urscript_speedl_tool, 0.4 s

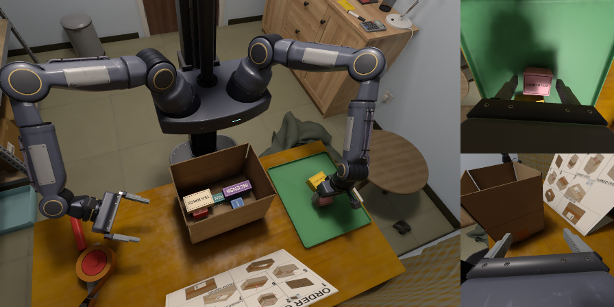R -223 763 222, 90 42 -7, -7 0 -100, 108. L 430 878 358, 0 100 0, -97 0 -24, 80. Base. Camera 918, 6 85 52, 100 -7 0

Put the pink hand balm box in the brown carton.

speedl(in_tool([0.000, 0.000, 0.000, 0.00, 0.00, 0.00]), a=5) # right
rq_move(5) # right
speedl(in_tool([0.000, 0.000, 0.018, 0.00, -0.01, 0.00]), a=5) # left
rq_move(77) # left
set_base([0.000, 0.000, 0.000])
